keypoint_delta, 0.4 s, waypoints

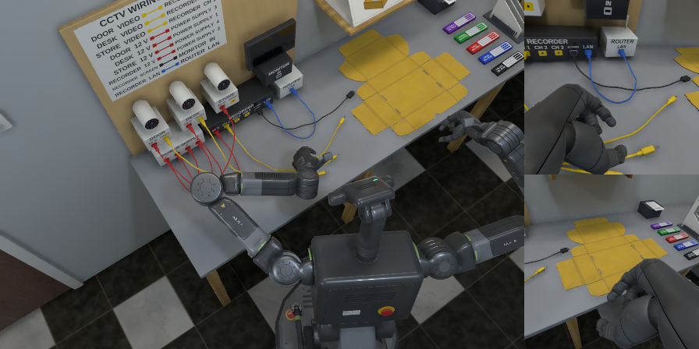R 526 1190 737, -46 88 9, 19 0 98, 14, tips 15 26 125, 15 67 125, 6 43 74, -10 40 66, -21 39 60. L 152 1356 752, 54 74 41, 60 1 -80, 16, tips 15 -25 124, 15 -68 126, 6 -44 74, -10 -40 66, -22 -39 60. Base. Camera 2246, -3 89 45, 100 3 0

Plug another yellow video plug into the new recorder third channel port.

R500500500t500499500i500499500m500500500r500500500l500500500 L538549509502496507492497511t500500500i499500500m500500500r500500501l500500500 B500500500
